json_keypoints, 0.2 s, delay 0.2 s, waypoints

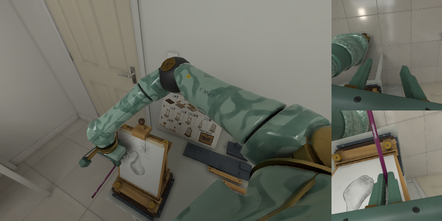R 436 -33 229, -1 0 -100, 87 50 -1, 6. L 354 402 368, -1 0 -100, 98 18 -1, 54. Base. Head -35 42. Camera 97 -47 768, 61 -43 -67, -57 -82 0
{"right": {"points": [436.6, -33.5, 349.2, 424.2, -39.7, 229.3, 446.9, -26.8, 229.1]}, "left": {"points": [355.4, 402.1, 488.2, 390.7, 408.6, 367.8, 317.7, 395.3, 368.6]}, "base": [0.0, 0.0, 0.000], "head": [-0.610, 0.733]}

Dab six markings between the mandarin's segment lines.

{"right": {"points": [433.0, -41.3, 343.2, 423.3, -46.2, 223.2, 441.0, -35.9, 223.1]}, "left": {"points": [355.3, 400.7, 488.5, 390.5, 408.5, 368.2, 317.7, 394.2, 368.8]}, "base": [0.2, -0.5, 0.000], "head": [-0.609, 0.733]}
